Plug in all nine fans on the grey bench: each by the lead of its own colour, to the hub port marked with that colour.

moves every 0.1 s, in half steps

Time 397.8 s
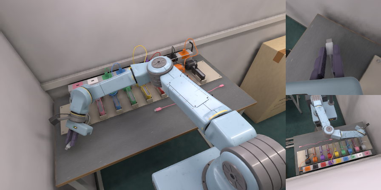C547 R414648326466564431410499544015e510601373

R505446563530482487500e474408480
R504450570534480487500e471412472
R504452574536478488500e469422466
R506456575538478488500e468430464
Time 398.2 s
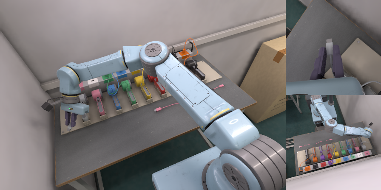C547 R415636341482582445404499529015e504582368

R505458577540478489500e471434461
R505460577541478492500e471444463
R506466579543478493500
R507472582542478495500
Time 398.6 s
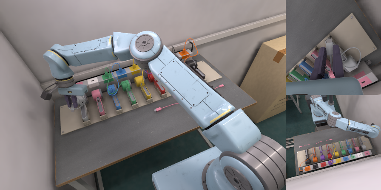C547 R417627358495595470401499513015e498570360

R505476581541478496500
R507482582542478499500
R507488582544476500500
R506494584543476502500
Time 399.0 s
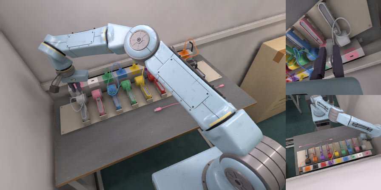C547 R418623376499600500400499495015e497563355

R505500581542478503500e515490507
R506504579541478507500
R506506579540478509500
R507508578540478509500
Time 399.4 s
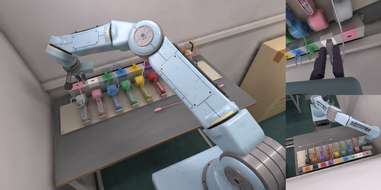C547 R420623393493595530402500478015e501561357

R508514576539480511500
R507522569535482511500
R504534550525486509500e523518523
R501544531516490507500
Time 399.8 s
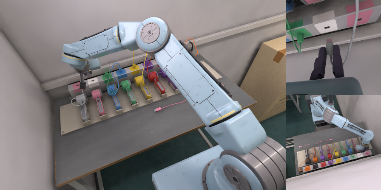C547 R421627408481584551406500465015e506562362

R502540516
R500524504
R500510500
hold
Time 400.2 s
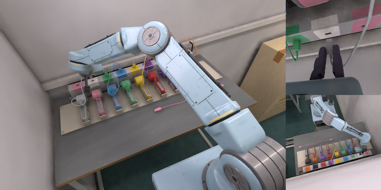C547 R421633410478582553407500463015e507565363

hold
R500510500501500498500
R501516503
R499514502
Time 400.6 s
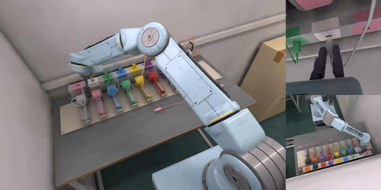C547 R421635410479582553407501463015e506566363

R500510500
R500510500
R500512500
R500516500
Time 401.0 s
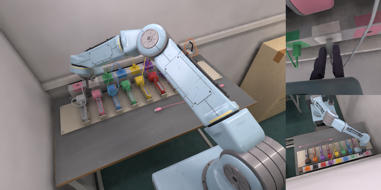C547 R421637410479582554407500463015e506567364

R500524500
R500530500496498498500
R499534502
R500528500498500499500
